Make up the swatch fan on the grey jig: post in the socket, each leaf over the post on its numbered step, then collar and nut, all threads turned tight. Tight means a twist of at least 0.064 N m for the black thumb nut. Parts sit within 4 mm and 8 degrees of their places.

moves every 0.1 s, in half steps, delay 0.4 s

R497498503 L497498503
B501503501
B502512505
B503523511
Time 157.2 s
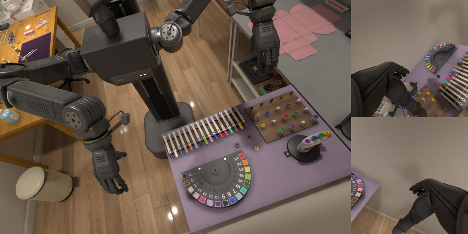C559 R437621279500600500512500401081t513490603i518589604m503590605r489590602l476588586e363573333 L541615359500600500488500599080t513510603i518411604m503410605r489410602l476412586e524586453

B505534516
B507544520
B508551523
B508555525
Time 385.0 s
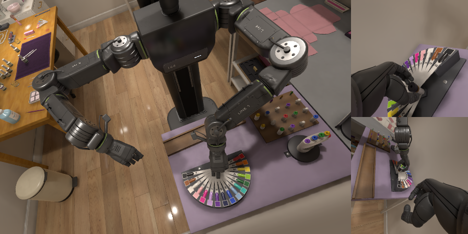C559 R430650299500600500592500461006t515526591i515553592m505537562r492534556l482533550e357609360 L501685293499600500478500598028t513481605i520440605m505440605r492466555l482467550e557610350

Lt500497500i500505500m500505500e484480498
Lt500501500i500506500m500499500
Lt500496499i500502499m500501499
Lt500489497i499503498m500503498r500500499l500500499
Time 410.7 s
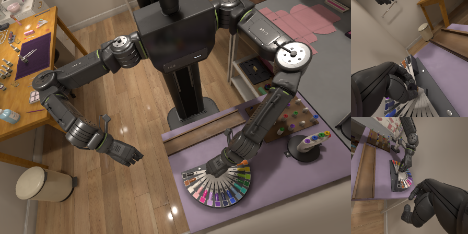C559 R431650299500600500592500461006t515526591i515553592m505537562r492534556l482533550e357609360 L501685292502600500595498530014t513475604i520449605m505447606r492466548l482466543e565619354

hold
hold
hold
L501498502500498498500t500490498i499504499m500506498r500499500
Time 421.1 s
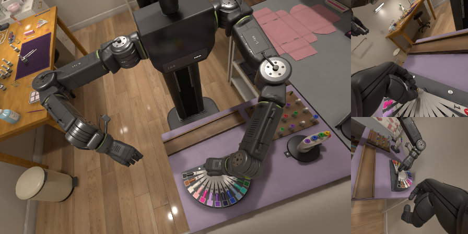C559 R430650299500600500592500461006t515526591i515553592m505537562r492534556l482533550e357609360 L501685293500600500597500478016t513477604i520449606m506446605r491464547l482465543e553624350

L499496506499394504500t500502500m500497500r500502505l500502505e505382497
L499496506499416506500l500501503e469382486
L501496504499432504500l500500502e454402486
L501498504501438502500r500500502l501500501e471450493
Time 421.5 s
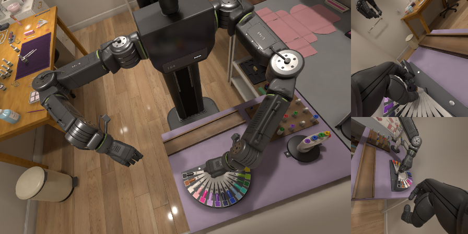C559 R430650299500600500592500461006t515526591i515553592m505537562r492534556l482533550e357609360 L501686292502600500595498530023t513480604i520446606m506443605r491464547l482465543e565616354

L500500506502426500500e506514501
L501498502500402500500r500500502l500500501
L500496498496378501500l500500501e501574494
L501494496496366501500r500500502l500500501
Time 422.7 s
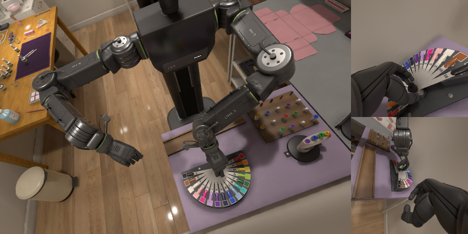C559 R430650299500600500592500461006t515526591i515553592m505537562r492534556l482533550e357609360 L501685292499600500449499586026t513480604i520441606m506442605r491466555l482467549e549609347

Lt500492498i500503499m499503499l500500499
Lt501486496i499505498m499505498r500500498l500500498
L501500502500524500500t501483495i499507497m499507497
L501500502500568500500t501485495r500500497l501500498e558504515
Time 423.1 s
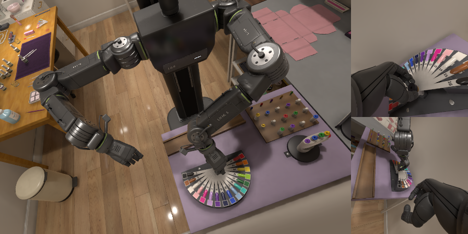C559 R430650299500600500592500461006t515526591i515553592m505537562r492534556l482533550e357610360 L501685292500600500439500580017t513477605i520448606m506446606r491466555l482467550e545606346

L501500504500606500500t501485495i498509497m500509496l501500498e598530527
L501498504500628500500r500500498e610538537
L503498505500634502500r500500498l500500498
L503500505500638502500
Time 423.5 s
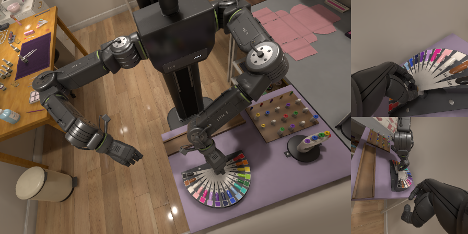C559 R430650299500600500592500461006t515526591i515553592m505537562r492534556l482533550e357609360 L501685292500600500442500582014t513475604i520448606m505447606r491466554l482467549e545605346

L501500504500626502500m500508497r500500498l500500498
L502498500498606501500
L503496497497586503500r500499498l500499498
L503498497498578501500
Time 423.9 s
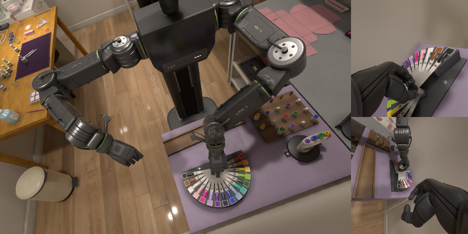C559 R431650299500600500592500461006t515526591i515553592m505537562r492534556l482533550e357609360 L501685293501600501518499598014t513475604i520449606m505447605r492467551l482467546e563608353

L502498500500588502500
L503498503500604502500t497484495m500506498r500499499l500499499
L501498504501620502500
L501498504499630504500e413560469
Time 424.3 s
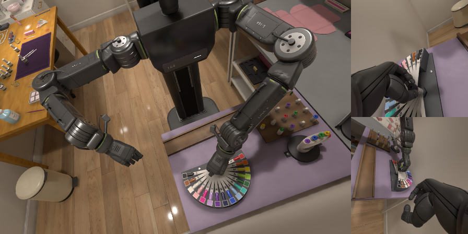C559 R430650299500600500592500461006t515526591i515553592m505537562r492534556l482533550e357609360 L501685293502600501569499573014t515475604i520448606m505448605r492467549l482467544e564604353

L499498504499606504500t493486495i499510497r500499499
L499498504499564504500
hold
Lt492487495i499503498m500508496
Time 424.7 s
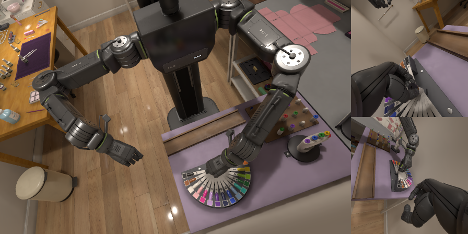C559 R430650299500600500592500461006t515526591i515553592m505537562r492534556l482533550e357609360 L501685292502600500597498523013t518474604i520448606m505448605r492465548l482465543e564621354

hold
Lt494489496i499501500m500509496
Lt497495498i500501500m500505498
L500498500500498498500t500501500i500501500m500501500
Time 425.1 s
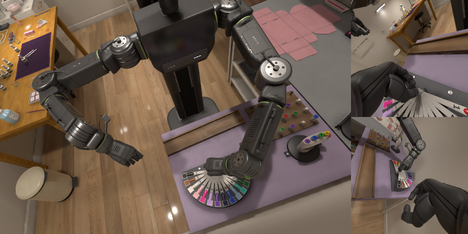C559 R430650299500600500592500461006t515526591i515553592m505537562r492534556l482533550e357609360 L501685293499600500597501476009t517472604i520454604m505448606r492464547l482465543e553625350

L501498502500496498500t500501500i501500500m500499500
L501500502500494498500t500502500i500499500m500498500
L501500502498466500500t499502500i500498500m500498500
L502500500498424500500t499503500i500496500m500497500
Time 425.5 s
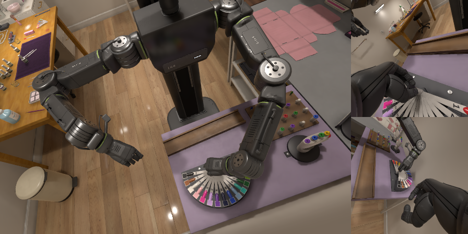C559 R430650299500600500592500461006t515526591i515553592m505537562r492534556l482533550e357609360 L501685293499600500597501476009t516472604i519453604m504447606r492464547l482465543e553625350

L503498503498390500500t498507501i500490501m500495500r500502502l500502502e584460528
L501498504500378500500t497505501i500490501r500502505l500502505
Re500500500 L499496506499384504500m501498499r500500504e524390504
L497496505497404503500t498501500r500500503l501500502
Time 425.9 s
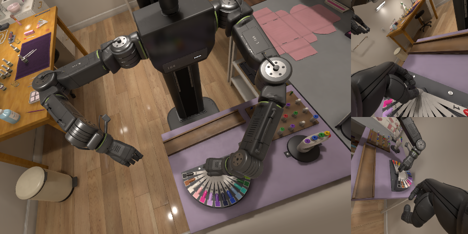C559 R430650299500600500592500461006t515526591i515553592m505537562r492534556l482533550e357609360 L501685292500600500598500482013t517475604i520452604m504445606r492464547l482465543e554624350

L501496504499420504500i500498500r500500502l501500501e466394487
L502498507501430502500i500499500l501500501e477450492
L500500506501422502500r500500502l500500502e506516501
L501498502500400502500
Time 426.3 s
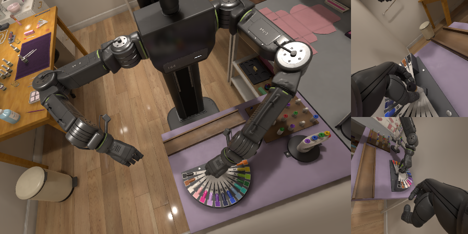C559 R431650299500600500592500461006t515526591i515553592m505537562r492534556l482533550e357609360 L501686292502600500588498548026t514480605i520442605m505440606r492466551l482467547e566614354

L503496497496398501500r500500502
L501494496494430500500l500500501
L498496500496468501500
hold
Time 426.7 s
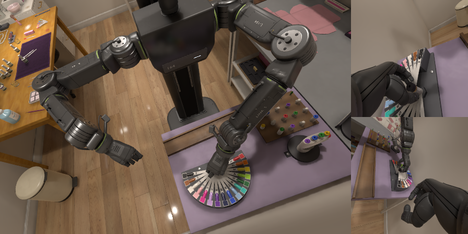C559 R430650299500600500592500461006t515526591i515553592m505537562r492534556l482533550e357609360 L501686293501600502557498582027t513480604i520441605m505440605r492466553l482467548e563602353

Lt499495500i500505500m500504500
hold
Lt500495500i500505500m500504500
Lt500496500i500505500m500504500
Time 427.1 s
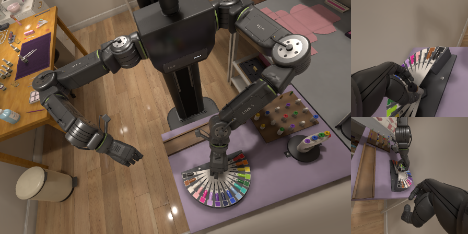C559 R430650299500600500592500461006t515526591i515553592m505537562r492534556l482533550e357609360 L501685293500600500514500599027t513480604i520441605m505440605r492466555l482467550e562608352

Lt500498500i500505500m500504500
Lt500501500i500500499m500502500
Lt501493498i499503499m500502499
Lt502485495i499505498m500504498r500500498l500500498
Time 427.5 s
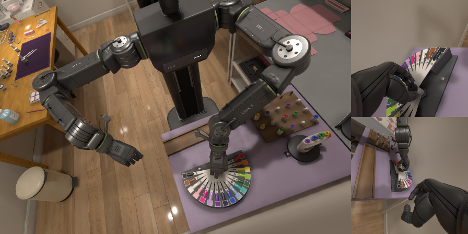C559 R430650299500600500592500461006t515526591i515553592m505537562r492534556l482533550e357609360 L501685293500600500514500599018t512476605i520445605m505444605r492466555l482467550e562608352

Lt502480493i499509497m499507497l501500498
L501498502r500500497
L501498502500512500500t501484495i498509497l501499498
L501498502500536500500m500508497r500500498
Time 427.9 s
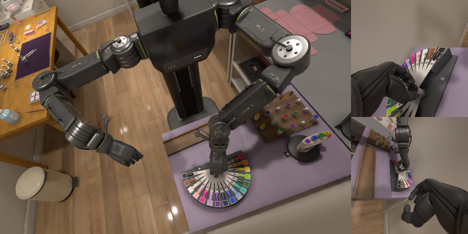C559 R430650299500600500592500461006t515526591i515553592m505537562r492534556l482533550e357609360 L501685293500600500514500599017t512476605i520447605m505446605r492466555l482467550e562608352

L501498502500560500500r500500498l500500498
L501498502500572500500e503470503
L501498502500564500500m500507497r500500498l500500498
L502498500500540502500
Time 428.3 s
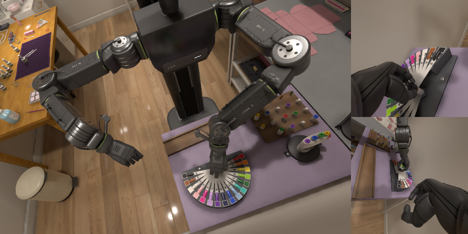C559 R430650299500600500592500461006t515526591i515553592m505537562r492534556l482533550e357609360 L501685293500600500518500598014t512474604i520447605m504446605r492466552l483467547e563608353

Lt499483494r500500498l500499498
L501498502
hold
Lt497483494r499499499l500499499
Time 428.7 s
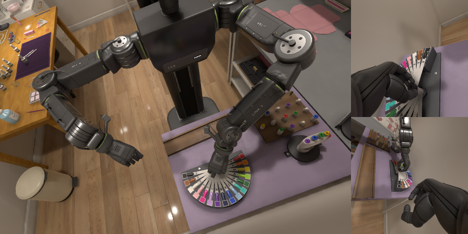C559 R430650299500600500592500461006t515526591i515553592m505537562r492534556l482533550e357609360 L501685293500600500551499586014t514474604i520447605m505447605r492466550l482467545e564604353

hold
hold
L501498504t496483494r500499499
hold
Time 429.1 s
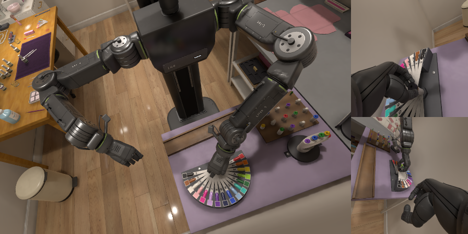C559 R430650299500600500592500461006t515526591i515553592m505537562r492534556l482533550e357609360 L501685293500600500557500582014t515474604i519447605m505448604r492466548l482466544e564603353

hold
L501498504500526498500
L501498504499550498500e506518501
L500498502498568500500t495484494r500499500e524566510
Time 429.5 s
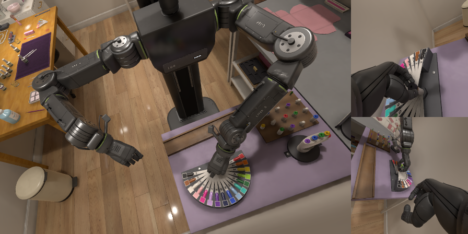C559 R430650299500600500592500461006t515526591i515553592m505537562r492534556l482533550e357609360 L501685293500600500557500582014t514474604i519447605m504447604r491465547l482465543e564603353

L501498502500564502500
L503498503500544502500
hold
L501498502
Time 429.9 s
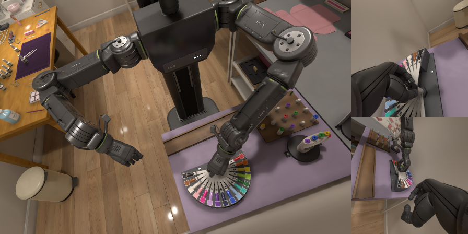C559 R430650299500600500592500461006t515526591i515553592m505537562r492534556l482533550e357609360 L501685293501600501567499574014t515474604i519447605m504447604r492465547l482465543e563603353

Lt493484494
hold
Lt495491497i500504499m501504499
Lt499498500i500501500m500501500
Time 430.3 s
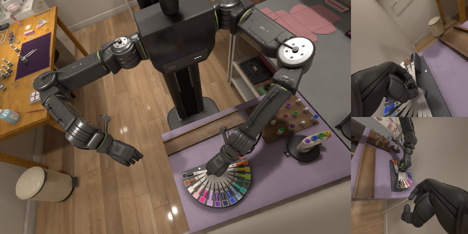C559 R430650299500600500592500461006t515526591i515553592m505537562r492534556l482533550e357610360 L501685293500600500585500553013t515473604i519448605m504447604r492464547l482465543e567613355

Lt500501500i500499500m500499500
Lt500501500i500498500
Lt499502500i500498500m500498500
Lt499502500i500497500m500498500
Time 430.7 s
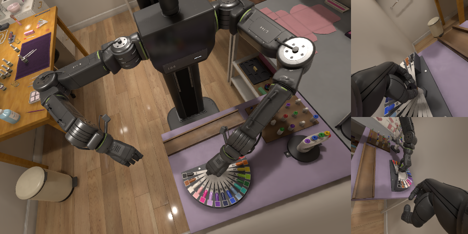C559 R430650299500600500592500461006t515526591i515553592m505537562r492534556l482533550e357610360 L501685293500600500585500552014t515474604i520448605m505446605r492464547l482465543e567613355

Lt498508500i500493500m500492500r500501502l500501501
Lt498508500i500493500r500502503l500501503
Lt498506500m501496500r500502505l501502504
Li500497500r500500504l500501504
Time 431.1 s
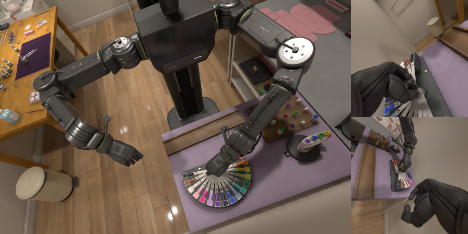C559 R430650299500600500592500461006t515526591i515553592m505537562r492534556l482533550e357610360 L501685293500600500585500552018t516476604i520446605m504444605r492464547l482465543e567614355

L501494502r500500502
L501486502r500500502l500500502
L501470502
L503450505r500500502l500500501
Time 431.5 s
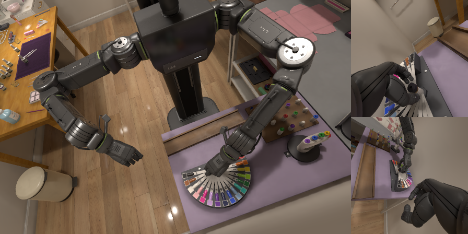C559 R430650299500600500592500461006t515526591i515553592m505537562r492534556l482533550e357610360 L501685293500600500585500552033t513484604i520438605m505438605r492466552l482467547e567614355

L513434514500496502500r500500502l500500501
L535428532500490500500
L558430554500484500500l501500501
L580438574500478500500
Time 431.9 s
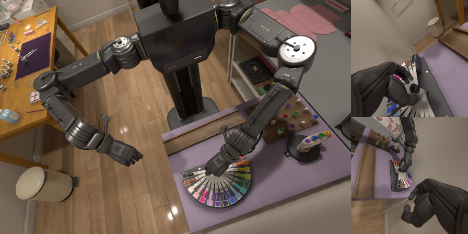C559 R430650299500600500592500461006t515526591i515553592m505537562r492534556l482533550e357610360 L501681293500600500585500552034t513484604i520437605m505438605r492466554l482467549e568611355

L595446588502472500500
L604450595502470500500
L605452597502470500500e582458614
L603452597502470500500
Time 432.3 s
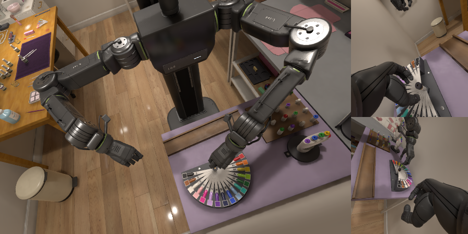C559 R430650299500600500592500461006t515526591i515553592m505537562r492534556l482533550e357610360 L507670298500600499582500558034t513484604i520437605m505438605r492466555l482467550e575604360

L603454597502470500500
L602454594502470500500
L595458588502472500500
L581464577502476499500
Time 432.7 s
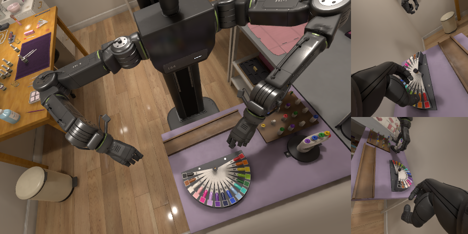C559 R430650299500600500592500461006t515526591i515553592m505537562r492534556l482533550e357610360 L525661314500600499570501571034t513484604i520437605m505438605r492466555l482467550e590595378

L563472562502480499500
L543480542502486499500
L528488526
hold
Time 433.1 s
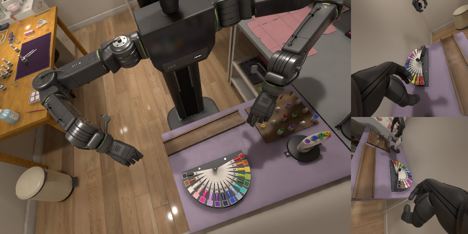C559 R430650299500600500592500461006t515526591i515553592m505537562r492534556l482533550e357609360 L544653332499600499555501583034t513484604i520437605m505438605r492466555l482467550e603595409

L507496506
L501498502
hold
hold
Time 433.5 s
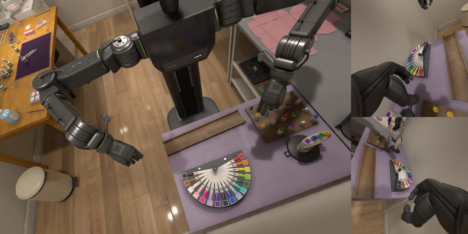C559 R430650299500600500592500461006t515526591i515553592m505537562r492534556l482533550e357609360 L550650337500600500550500587034t513484604i520437605m505438605r492466555l482467550e605598418

hold
hold
hold
hold
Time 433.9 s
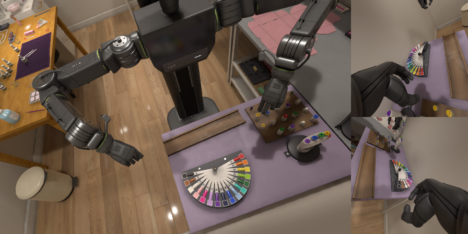C559 R430650299500600500592500461006t515526591i515553592m505537562r492534556l482533550e357609360 L550650337500600500550500587034t513484604i520437605m505438605r492466555l482467550e605598418

hold
hold
hold
hold
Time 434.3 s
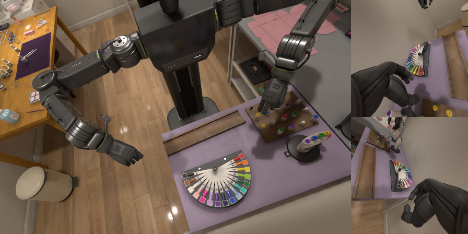C559 R430650299500600500592500461006t515526591i515553592m505537562r492534556l482533550e357609360 L550650337500600500550500587034t513484604i520437605m505438605r492466555l482467550e605598418

hold
hold
hold
hold
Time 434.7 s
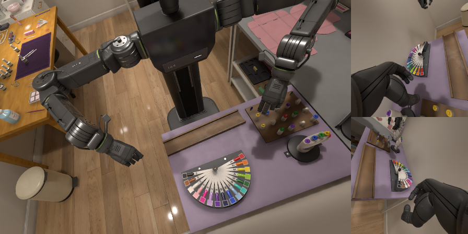C559 R430650299500600500592500461006t515526591i515553592m505537562r492534556l482533550e357609360 L550650337500600500550500587034t513484604i520437605m505438605r492466555l482467550e605598418

done
